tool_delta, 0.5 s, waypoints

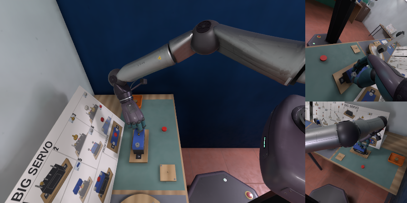R -76 524 388, 0 100 -1, 52 -1 -85, 11, tips 15 32 125, 24 58 125, 6 58 126, -10 43 56, -22 41 51. Base. Camera 616, -2 69 73, 100 3 0

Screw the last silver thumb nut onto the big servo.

R500500500500500500514t501495500i500508500m500509500r500498506l500498504 B500500500
